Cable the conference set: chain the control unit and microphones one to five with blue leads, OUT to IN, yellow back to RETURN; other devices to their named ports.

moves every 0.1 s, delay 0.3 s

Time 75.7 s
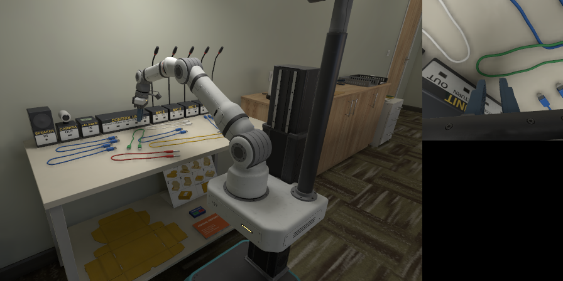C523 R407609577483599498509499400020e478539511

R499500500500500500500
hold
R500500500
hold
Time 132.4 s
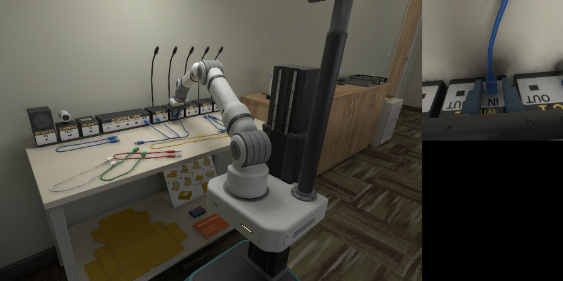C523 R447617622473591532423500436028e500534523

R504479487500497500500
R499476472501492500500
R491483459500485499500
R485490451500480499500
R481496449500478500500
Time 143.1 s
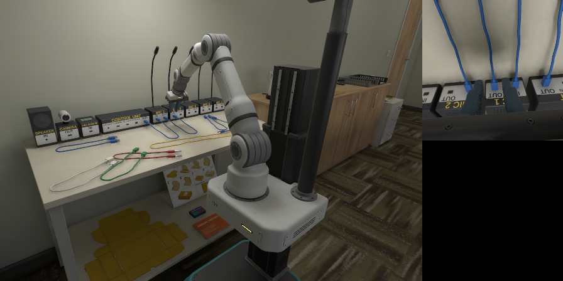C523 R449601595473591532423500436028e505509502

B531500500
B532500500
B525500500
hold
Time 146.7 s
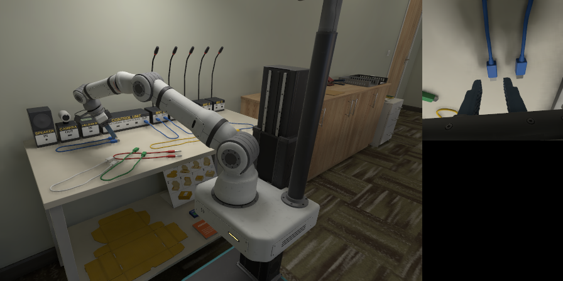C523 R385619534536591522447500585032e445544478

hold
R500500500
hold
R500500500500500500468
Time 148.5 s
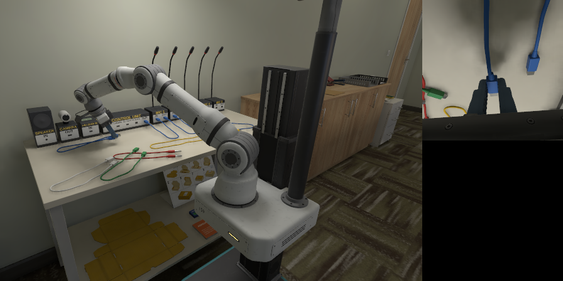C523 R391612526535591523447499585015e452528472

R521492473
R514494482
R507497491
hold
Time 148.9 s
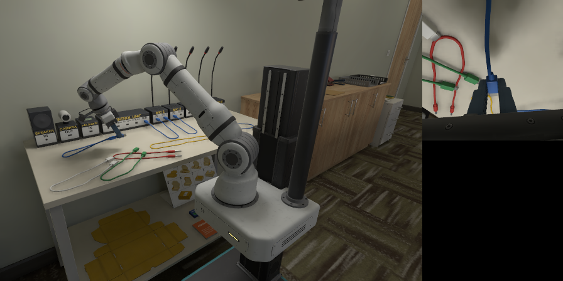C523 R404607511535591523447499585015e461513463

hold
hold
hold
hold
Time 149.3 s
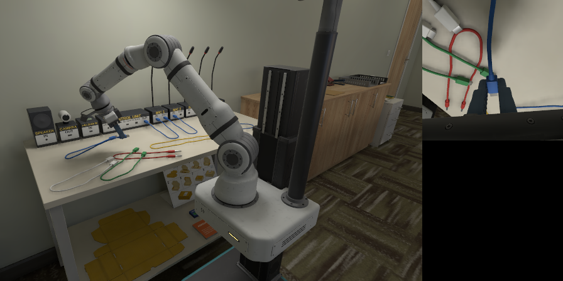C523 R407606508536591522447500585015e463511462

hold
B497500500
B490500500
B482500500
B475500500
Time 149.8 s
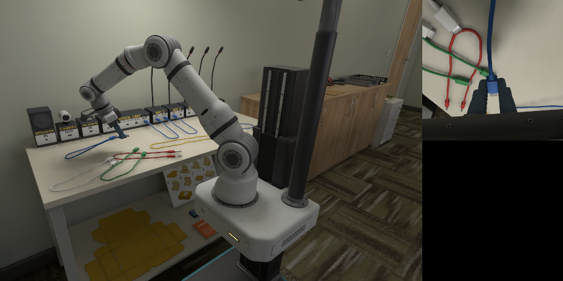C523 R407606509536591523447500585015e463512463

B469500500
B463500500
B457500500
B452500500
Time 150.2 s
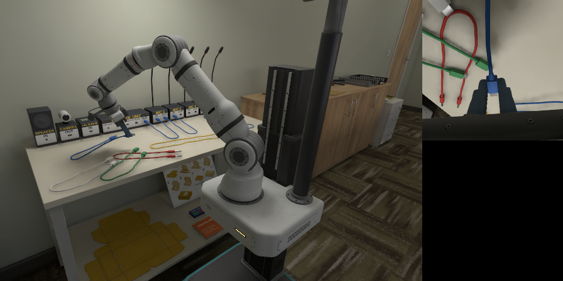C523 R415606515536591522447500585015e471512469

B448500500
B444500500
B442500500
B441500500
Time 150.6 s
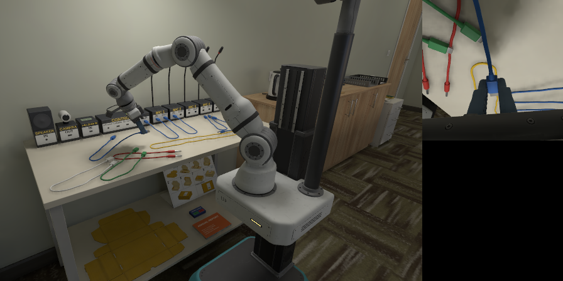C523 R433606530536591522447500585015e486512482

B441500500
B442500500
B443500500
B446500500
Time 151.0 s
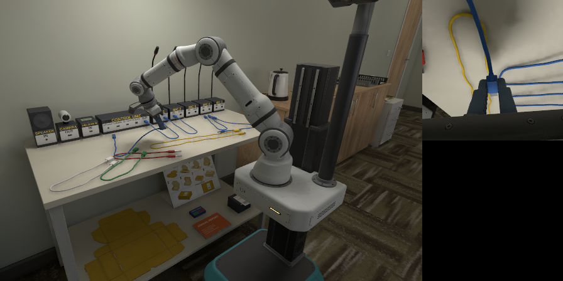C523 R452606546536591522447500585015e506512498

B450500500
B454500500
B459500500
B465500501
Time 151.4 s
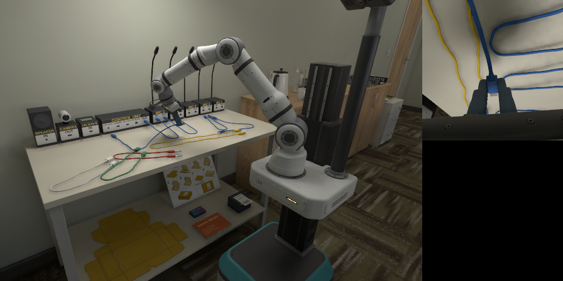C523 R468606559536591522447500585015e524511513

B472500501
B479500501
B486500501
B493500501
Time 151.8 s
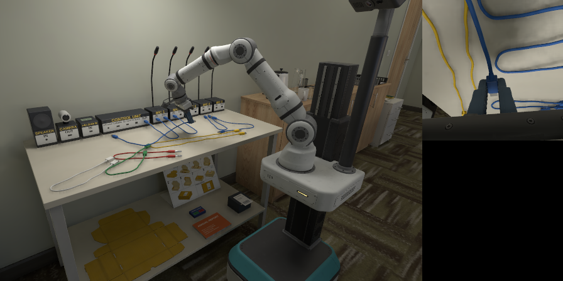C523 R480606569536591522447500585015e536511523

hold
hold
hold
R500500510498494504500 B500500500
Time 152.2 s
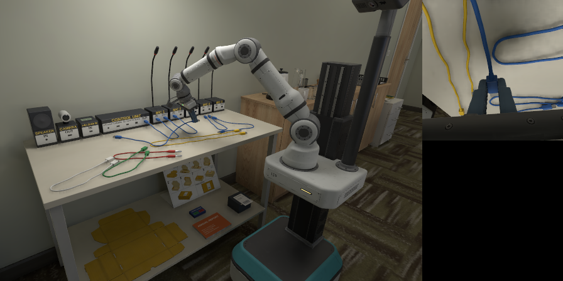C523 R482606571536591522447500585015e539511525

R500501521495486507500
R501501532492478509500
R500502537492472509500
R499502539493468507500
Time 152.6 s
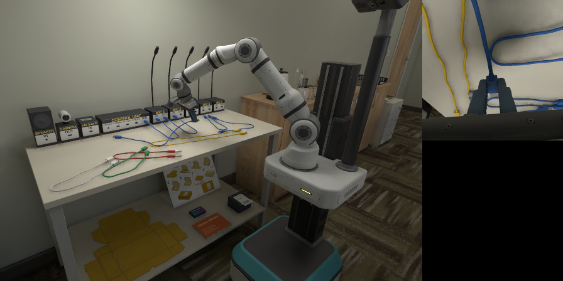C523 R482606575529593522439500579015e541510527

R499502537494466505500
R499502535496466502500
R500502534498466501500
R500502532500465500500
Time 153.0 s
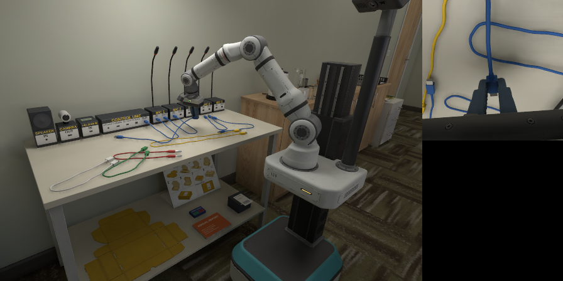C523 R482607591510598519410500544015e546509534

R500502532501465500500
R500502533503465500500
R499502535505466501500
R499502538510467503500
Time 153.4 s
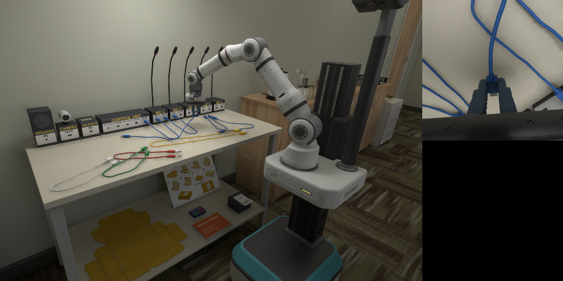C523 R481608607497598520401500488015e548512541

R499504540513470505500
R495509539512477506500
R491514535509485506500
R489516526506492504500
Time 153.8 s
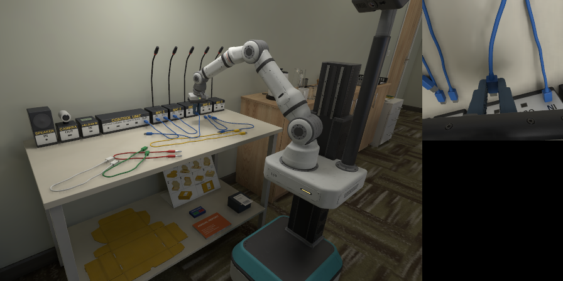C523 R480610622483595527414500449015e551514547

R491514517
R494509508501499500500
hold
hold
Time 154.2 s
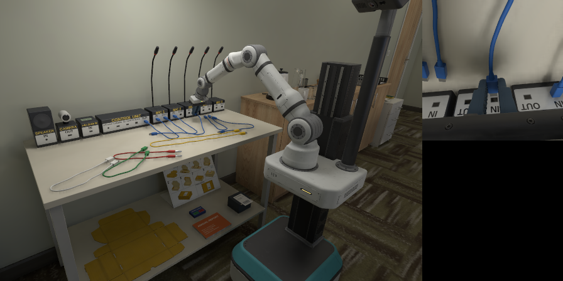C523 R476616633473591532423500437015e549520554

hold
hold
R497500505
R493500510
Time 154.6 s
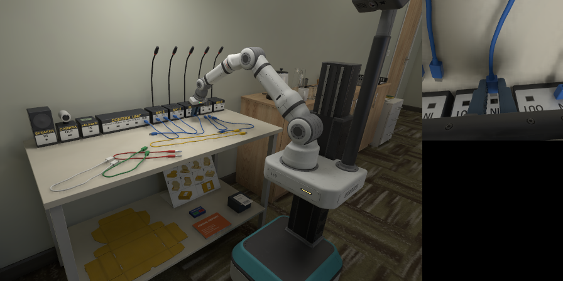C523 R476617634473591533423500436015e548521555

R492501511
R493501509
R494499508
R495500507
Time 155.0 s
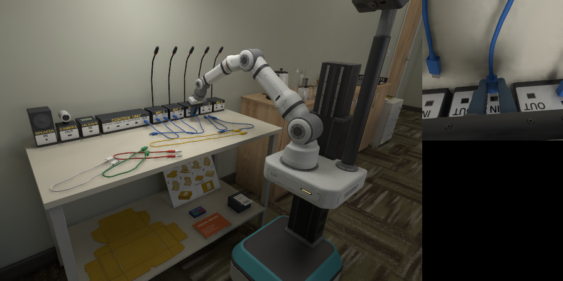C523 R473617637473591532423500436015e547524557

R497500504
hold
hold
hold
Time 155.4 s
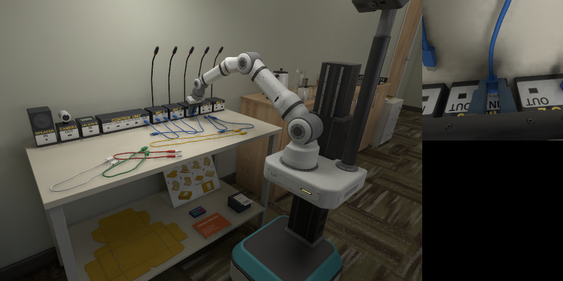C523 R471617640473591532423500436015e546527558

R497500503501500501500
R496500505
R494500507501500501500
R494499507502500502500
R493500509
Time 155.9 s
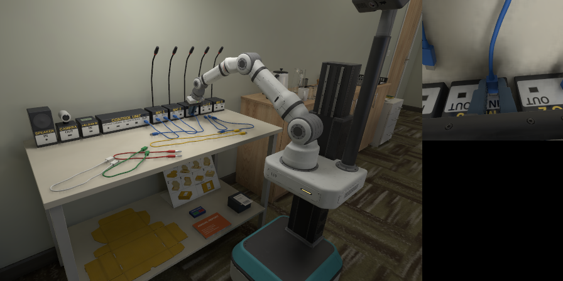C523 R471617640473591533423500436015e545528559

R493500509503500502500
R493499508
hold
hold
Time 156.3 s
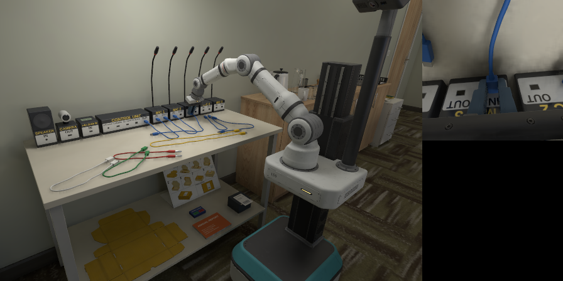C523 R470617641473590533423500436015e545529559

R495500505
R497499503502500502500
R499499501500500501500
R500499499
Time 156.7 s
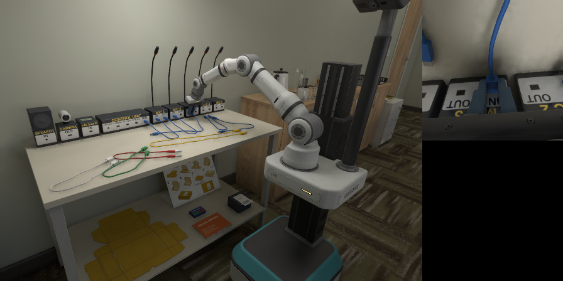C523 R470617641473590533423500436015e545529559

R501499498500500500500
hold
hold
R501499498499500500513
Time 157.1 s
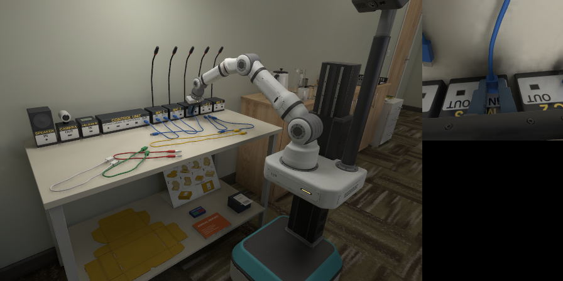C523 R470617641473590533423500436015e545528559

hold
hold
hold
hold
hold
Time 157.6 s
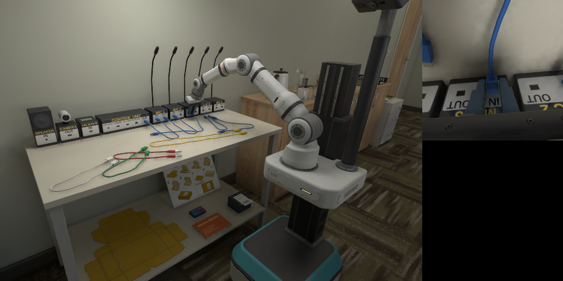C523 R470617641473591532423500436028e545528559

R500500500
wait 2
R502489494500499500504
R502479486500497500500
R495476473501491500500
R485482461500484500500
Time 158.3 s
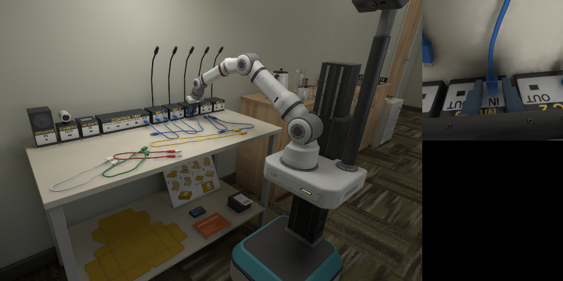C523 R470616640473591532423499436028e546527558

R477490454500479500500
R473496452500476500500
R470499452500475499500
R470499452500476499500
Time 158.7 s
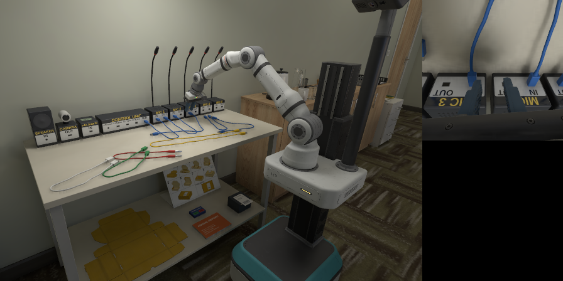C523 R465607625466590526439500421032e547518550

R470499452500476500500
R471499452499476500500
R471499452499476500500
R471499452500476500500
